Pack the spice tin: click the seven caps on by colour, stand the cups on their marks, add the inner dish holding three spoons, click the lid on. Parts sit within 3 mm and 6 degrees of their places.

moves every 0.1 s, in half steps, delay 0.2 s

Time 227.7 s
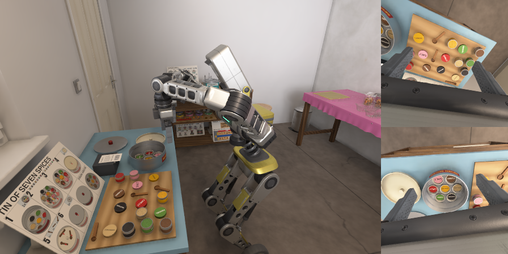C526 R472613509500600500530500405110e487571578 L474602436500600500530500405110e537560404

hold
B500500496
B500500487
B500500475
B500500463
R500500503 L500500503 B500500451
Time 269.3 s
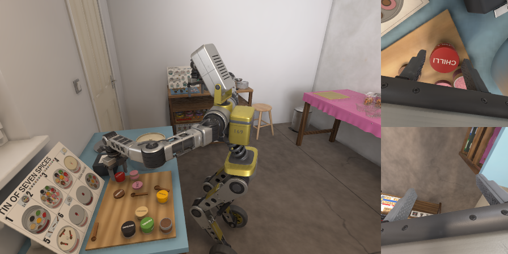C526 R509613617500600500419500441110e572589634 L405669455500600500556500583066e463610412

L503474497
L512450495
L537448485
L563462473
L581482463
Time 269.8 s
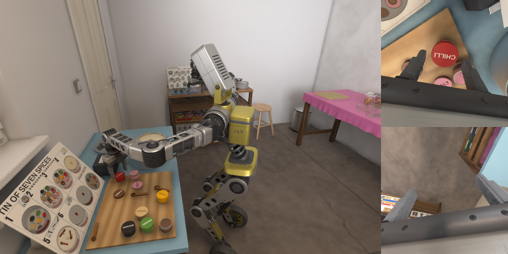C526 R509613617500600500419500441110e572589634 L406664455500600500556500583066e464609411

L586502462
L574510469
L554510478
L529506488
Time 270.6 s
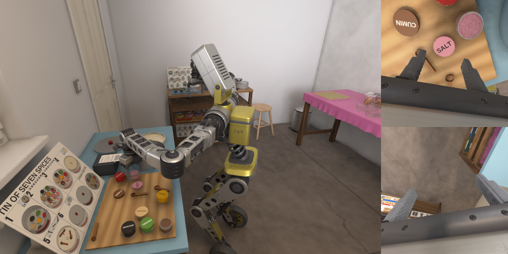C526 R509613617500600500419500441110e572589634 L430660445500600500556500583066e483609396

hold
L499522498
L499544498
L500560497
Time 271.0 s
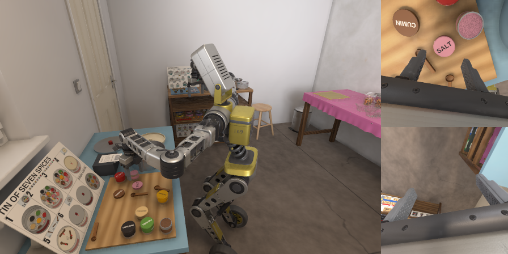C526 R509613617500600500419500441110e572589634 L430661445500600500556500583066e483609396

L500566500
L500550500
L500528500
L500512500
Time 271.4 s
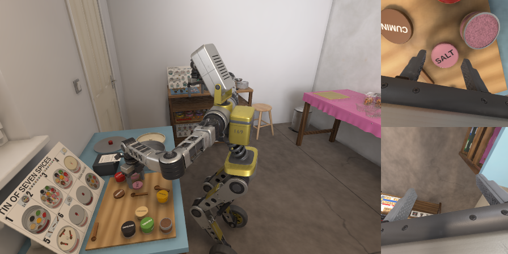C526 R509613617500600500419500441110e572589634 L430674444501600500556500583066e483610396

hold
hold
L500500500500500500469
hold
hold
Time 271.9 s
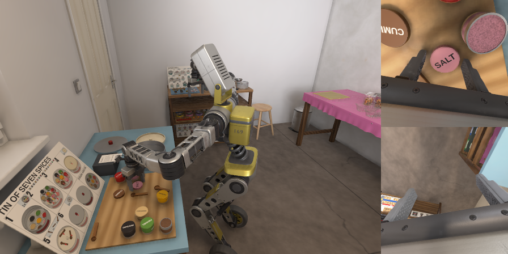C526 R509613617500600500419500441110e572589634 L430676444500600500556500583066e482611396

hold
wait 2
L500474500
L500446503
L496426508
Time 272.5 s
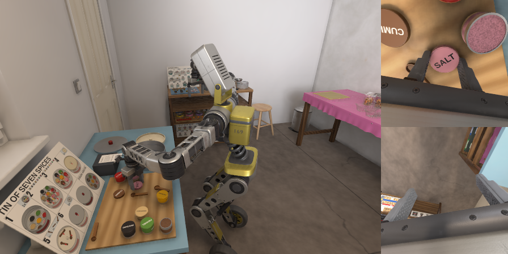C526 R509613617500600500419500441110e572589634 L430676444500600500556500583051e482611396

L491418518
Re500500500 L481432542e459484526
L470454564
L469474563
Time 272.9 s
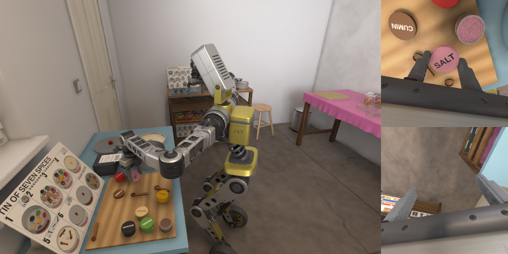C526 R509613617500600500419500441110e572589634 L428659448500600500556500583051e478608398

L477488548
L488496526
hold
hold
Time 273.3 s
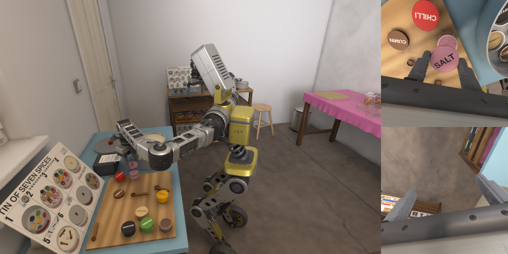C526 R509613617500600500419500441110e572589634 L423654460501600500556500583051e469607406

hold
hold
L500526500
L500550500
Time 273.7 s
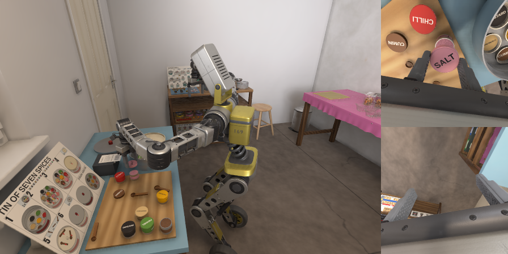C526 R509613617500600500419500441110e572589634 L423654460500600500556500583051e470607406

L500554500
L500546500
L500534500
L500524500
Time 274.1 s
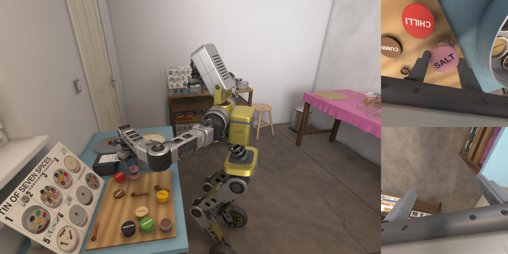C526 R509613617500600500419500441110e572589634 L423664460501600500556500583051e470609406

L500522500
L500520500
L500524500
L500530500
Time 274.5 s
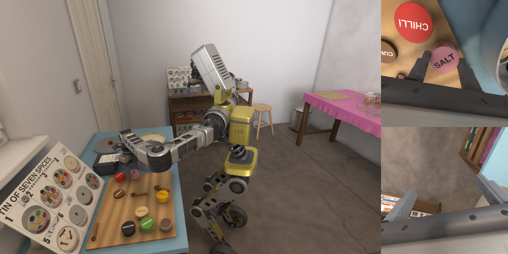C526 R509613617500600500419500441110e572589634 L423669460500600500556500583051e470610406

L502530499
L502530499
L502530499
hold
L502526499
